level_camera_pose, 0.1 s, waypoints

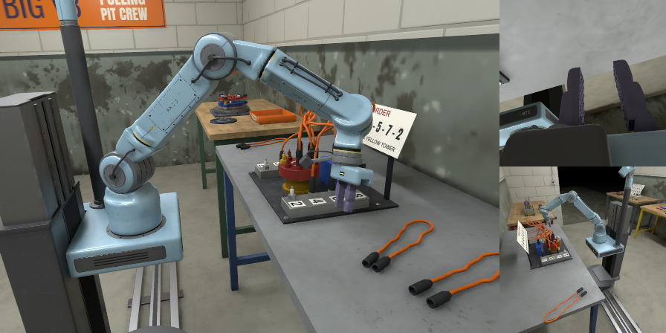R 195 332 684, -14 96 -23, 28 -18 -94, 27. Base. Camera 1297, -1 33 94, 100 3 0
R549583421486596477528482406027 B500500500

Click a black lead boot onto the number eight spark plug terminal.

R560588413463589473551495414027 B500501500
